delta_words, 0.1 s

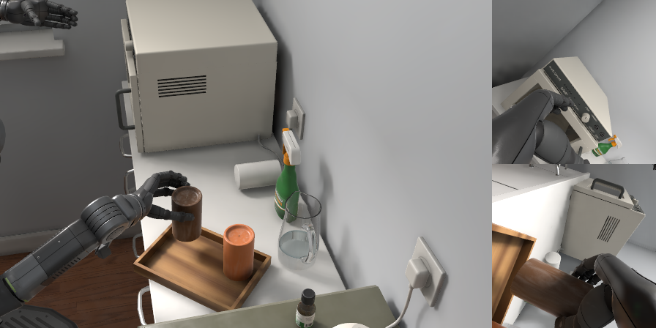R -110 880 961, 89 38 25, -27 0 96, 61, tips 17 7 125, 21 82 125, 4 82 125, -12 81 121, -28 79 109. L -488 675 1457, 79 8 -61, -60 -14 -79, 96, tips 15 12 123, 21 -106 124, 4 -106 125, -13 -107 122, -28 -104 102. Camera 1027, 2 62 78, 100 -3 0

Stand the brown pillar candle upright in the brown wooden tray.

R right 17 down 1 near 48 cw 1 close 15t497519499i500490499m500496499r500496499l500501500 L right 0
